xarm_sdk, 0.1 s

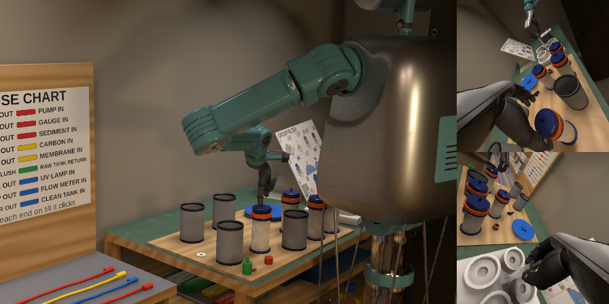R 513 -347 172, 0 -1 -100, 58 81 -1, 12, tips 15 33 124, 23 61 125, 6 59 125. L 365 139 174, 0 0 -100, -71 70 0, 77, tips 15 -1 124, 24 -92 125, 6 -93 125. Base. Camera -934 1183 658, 80 -56 -21, -57 -82 3
right.set_servo_cartesian([513.3, -346.6, 172.5, -179.6, 0.1, 144.5])
right.set_gripper_position(108)
right.move_thumb(15.2, 32.9, 123.8)
right.move_index(23.3, 60.8, 125.0)
right.move_middle(5.8, 59.3, 124.6)
left.set_servo_cartesian([365.0, 139.0, 174.3, 179.8, 0.1, -134.6])
left.set_gripper_position(678)
left.move_thumb(14.9, -1.1, 124.4)
left.move_index(23.6, -92.3, 125.1)
left.move_middle(6.0, -92.8, 125.4)
base.move(0.0, 0.0, 0.0)

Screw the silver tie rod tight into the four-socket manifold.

right.set_servo_cartesian([514.1, -345.9, 172.5, -179.6, 0.1, 167.5])
right.set_gripper_position(74)
right.move_thumb(15.1, 35.8, 124.6)
right.move_index(24.3, 61.8, 125.9)
right.move_middle(6.6, 56.2, 125.4)
left.set_servo_cartesian([365.0, 139.4, 174.3, 179.8, 0.1, -134.6])
left.set_gripper_position(682)
left.move_thumb(15.0, -0.7, 124.3)
left.move_index(23.6, -92.5, 125.1)
left.move_middle(6.0, -93.0, 125.4)
base.move(0.0, -0.1, 0.0)
